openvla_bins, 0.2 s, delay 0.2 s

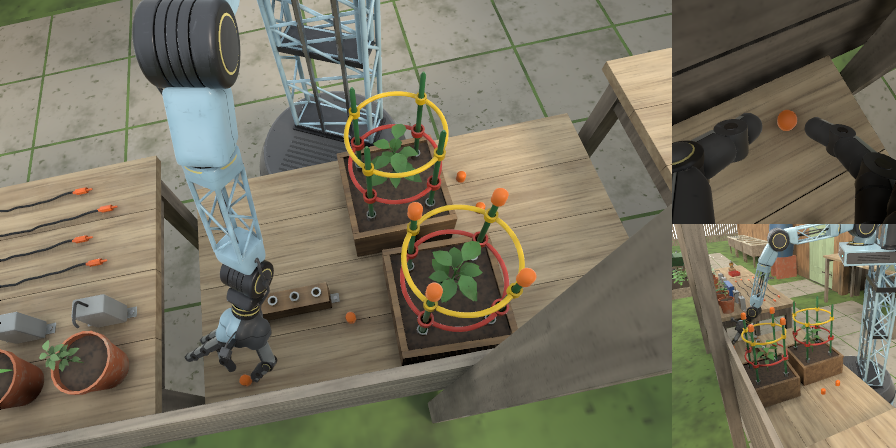R -217 338 1062, -13 86 50, -94 -27 22, 40, tips 0 -33 176, 30 123 159, 0 30 178, -30 122 159. Base. Camera 1158, -11 -42 -90

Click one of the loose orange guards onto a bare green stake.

125 138 140 127 128 126 66 128 128 128 128 128 128 128 128 128 128 128 128 128 128 128
